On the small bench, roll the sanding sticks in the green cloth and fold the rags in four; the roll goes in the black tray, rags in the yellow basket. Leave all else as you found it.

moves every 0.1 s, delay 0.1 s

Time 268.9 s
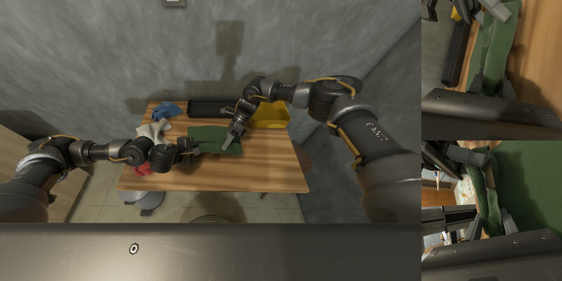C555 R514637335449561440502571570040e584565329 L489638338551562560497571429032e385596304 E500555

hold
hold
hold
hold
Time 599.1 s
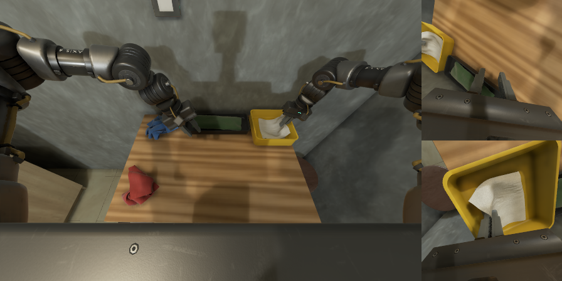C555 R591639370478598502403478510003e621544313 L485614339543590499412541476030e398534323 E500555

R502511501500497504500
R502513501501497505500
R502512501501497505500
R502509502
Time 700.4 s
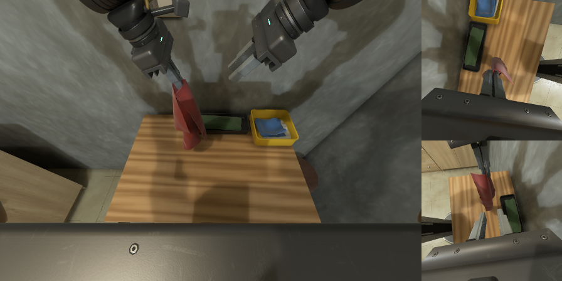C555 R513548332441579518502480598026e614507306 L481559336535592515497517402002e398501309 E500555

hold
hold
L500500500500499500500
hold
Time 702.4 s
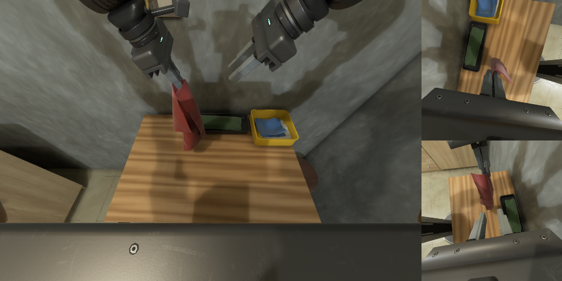C555 R513548332441579518502480598026e614507306 L481559336535592516498517402002e398501309 E500555

hold
hold
hold
hold
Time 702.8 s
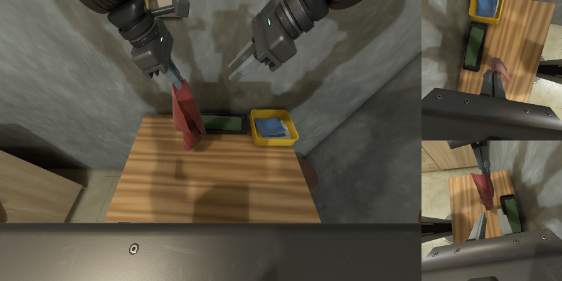C555 R513548332441579518502480598026e614507306 L481559336535592516498517402002e398501309 E500555

hold
R499503500500501502504 L500498500500499500500
R498508500499501504500 L499497500500498500500
R498516501498502508500 L499495501500495500500e501491494
R496522503498503512500 L499494502500493500500e501488491
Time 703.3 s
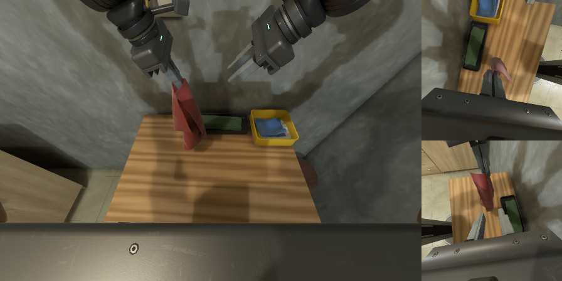C555 R513551332437576518505481598030e616511307 L481558336534592517501517402002e398500309 E500555

R496527503497505514500 L499493502500492500500e502487491
R496528503497505515500 L499492501500492500500e502488492
R495528503497505515500 L497491501500491500500e502489493
R494528503497504515500 L497492501500491500500
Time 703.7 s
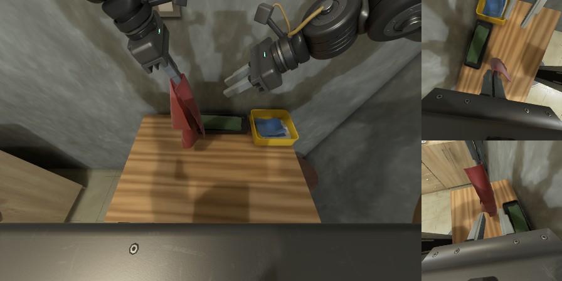C555 R511561334426565519513486598030e621523308 L480555336532592520511517402002e398496306 E500555

R494527503497504515500 L497492501500491500500
R495528504497505515500 L497492502500491500500
R496528504498506515500 L498492502500491500500e503491494
R495527503499506515500 L498492501500492500500e504488491
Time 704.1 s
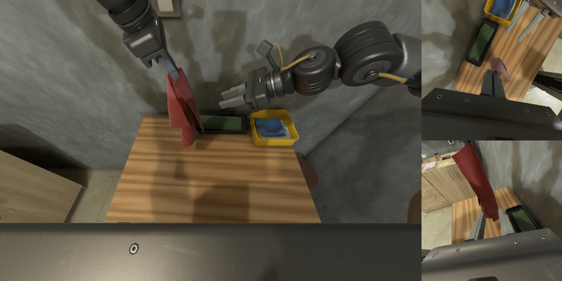C555 R508573335415548523523494597030e629546307 L479552337529592524524517405002e399493303 E500555

R495526502501506515500 L498491501500492500500e504487490
R494526502502506515500 L498491501500491500500e504488491
R494526502502507514500 L497492502500491500500e505490493
R494525503503508514500 L497492501500491500500
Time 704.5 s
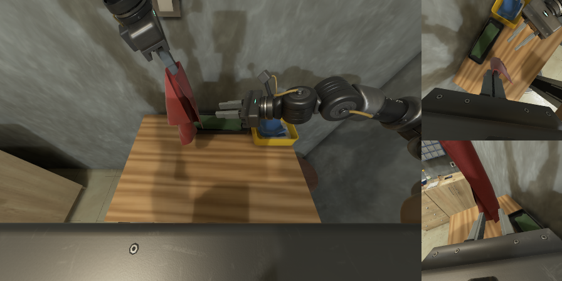C555 R506583336410532530530497595030e631562305 L478549338527592527534517407002e400489301 E500555

R494524502504508513500e498552484 L497492501500491500500
R494523502505508513500e495552483 L497492501500491500500e505490491
R494522501505508512500 L498492501500492500500e506488489
R495521500504508511500 L498493501500493500500e505488490
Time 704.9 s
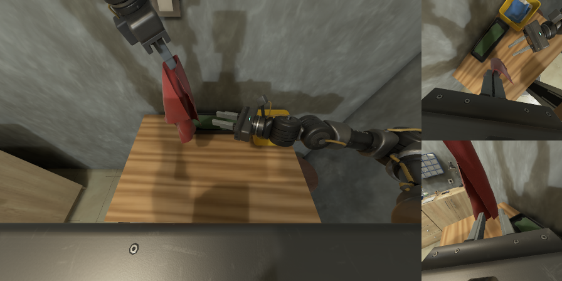C555 R504592337410514541541499591030e630582298 L477546338523593530545517412002e402485298 E500555

R496517500504507510500 L498493501500493500500
R496515501504506509500 L497494501500494500500
R496512501503505507500 L498496501500495500500
R497509501502504505500 L499497501500496500500
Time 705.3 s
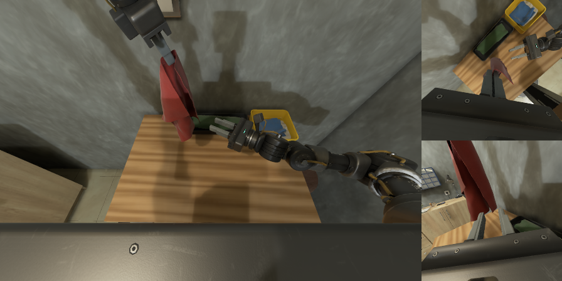C555 R502599338413500549549500587030e626599291 L476543339521593532552517416002e404482295 E500555

R498506500502503504500 L499498500
R499504500
hold
L500499500500499500500
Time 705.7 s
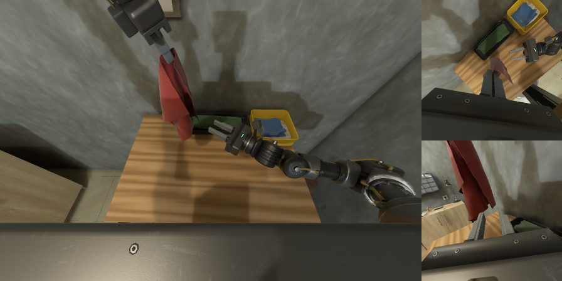C555 R502602338415495552552500586030e623606288 L476543339520593532554517418002e404481295 E500555

hold
hold
hold
hold
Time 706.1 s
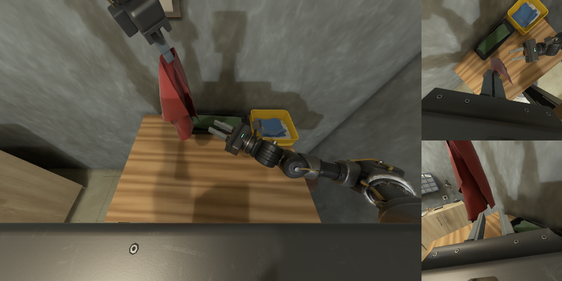C555 R502602338415495552552500586030e623606288 L476543339519593533555517418002e404481295 E500555

hold
hold
hold
hold
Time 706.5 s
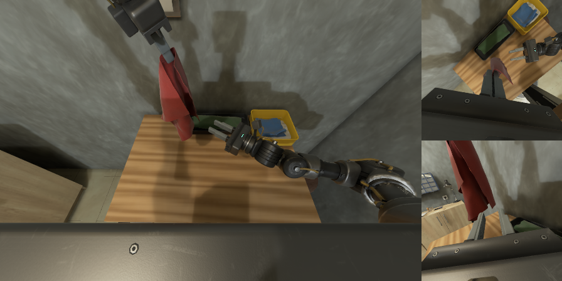C555 R502602338415495552552500586030e623606288 L476543339520593533555517418002e405481295 E500555

hold
hold
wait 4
R497500501
R493499504
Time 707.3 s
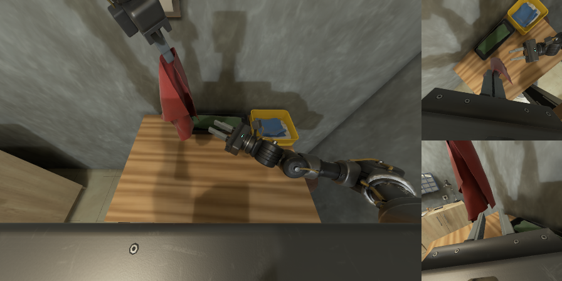C555 R502602338415495552552500586030e623606288 L476543339519593533555517418002e405481295 E500555

R486498508
R481497512
R478498514
R477498515
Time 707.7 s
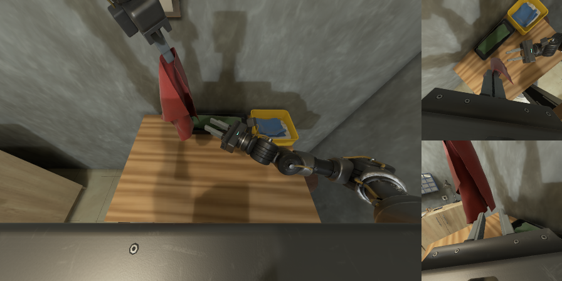C555 R496601342415495552552500585030e616607293 L476543339519593533555517418002e405481295 E500555

R478498513
R481497511
R486499508
R492499505
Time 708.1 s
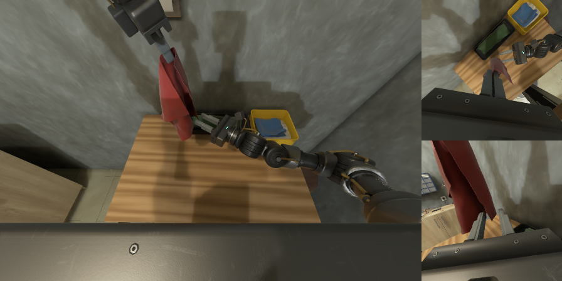C555 R489600346415495552552500586030e610608297 L476543339519593533555517418002e405481294 E500555

R496499502
hold
R500500500
R500500500500500500470
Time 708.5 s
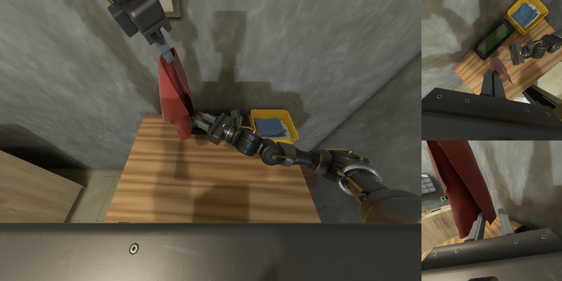C555 R486600348415495552552500586030e608608299 L476543339519593533555517418002e405481295 E500555

hold
hold
hold
hold
hold
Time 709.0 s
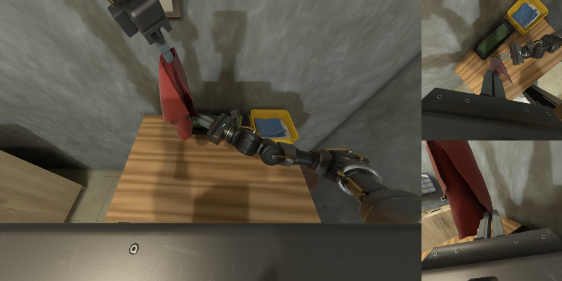C555 R486600348415495552552500586002e608608299 L476543339520593533555517418002e405481295 E500555

hold
hold
hold
hold
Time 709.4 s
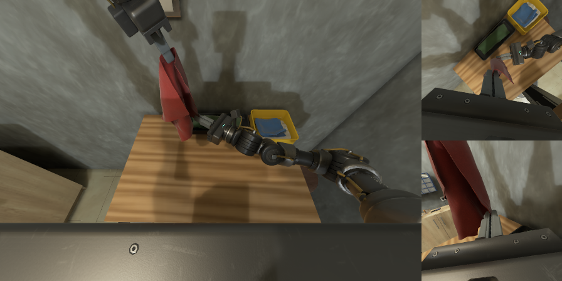C555 R486600348415495552552500586002e608608299 L476543339520593533555517418002e405481295 E500555

hold
hold
hold
hold
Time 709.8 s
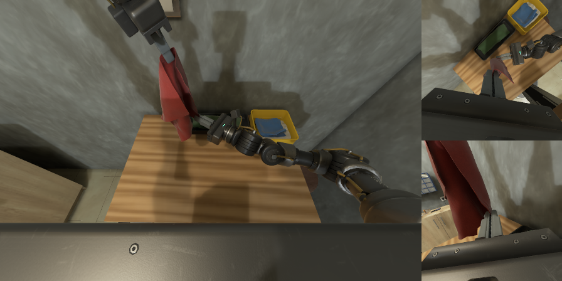C555 R486600348415495552552500586002e608608299 L476543339520593533555517418002e405481295 E500555

hold
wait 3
R503498499500499498500 L499503500501501499500
R506494499499498496500e511483508 L498506500501502497500
R511489498498496492500 L497511499501504493500
